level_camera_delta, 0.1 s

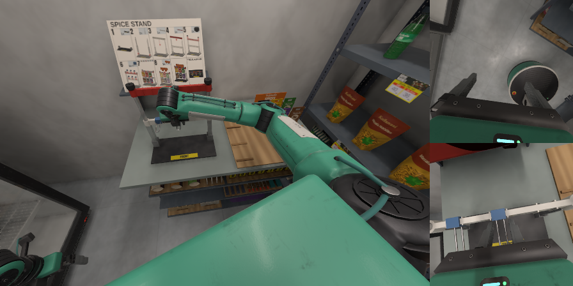R -171 453 524, -7 87 49, 99 0 14, 34. L -519 664 -7, 0 100 0, 90 0 43, 110. Base. Head -26 49. Camera 1487, 0 75 66, 100 0 0

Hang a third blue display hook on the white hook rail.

R500495497500500500500 L500500500500500500500 E501500
